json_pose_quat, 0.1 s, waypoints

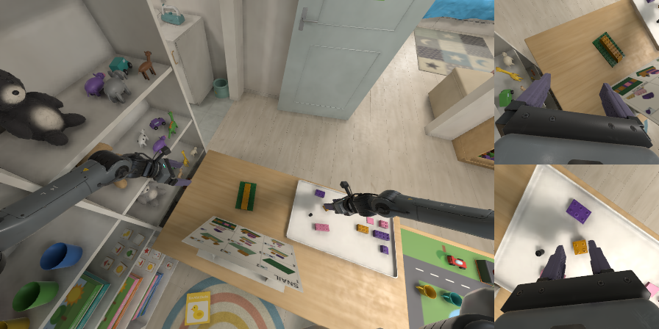R 344 -485 75, 32 5 -95, 15 -99 0, 44. L 612 173 235, 13 -54 -83, -96 -29 4, 94. Base. Camera 224 -17 888, 48 -13 -87, -26 -97 0
{"right": {"position": [0.344, -0.485, 0.075], "rotation": [0.012, -0.984, -0.075, -0.163], "gripper": 0.044}, "left": {"position": [0.612, 0.173, 0.235], "rotation": [0.188, 0.771, -0.565, 0.225], "gripper": 0.094}, "base": [0.000, 0.000, 0.000]}

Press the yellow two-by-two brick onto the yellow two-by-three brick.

{"right": {"position": [0.343, -0.490, 0.070], "rotation": [0.013, -0.983, -0.079, -0.163]}, "left": {"position": [0.613, 0.173, 0.235]}}
